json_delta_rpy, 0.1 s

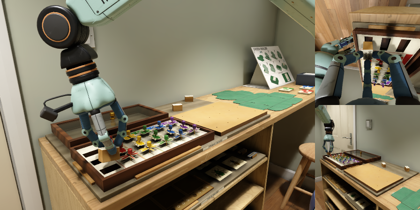R 363 359 85, -16 -21 -96, 87 -49 -3, 19, tips 0 -19 147, 16 11 146, -12 7 145. Base. Camera -35 561 291, 74 -62 -27, -65 -76 -3

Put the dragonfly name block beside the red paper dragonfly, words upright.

{"arm": {"position": {"x": -0.1, "y": 0.0, "z": -2.0}, "rotation": {"roll": 0.4, "pitch": 0.6, "yaw": 0.5}, "grip": 0.12, "index": {"index_x": 0.9, "index_y": 0.1, "index_z": 0.1}}}
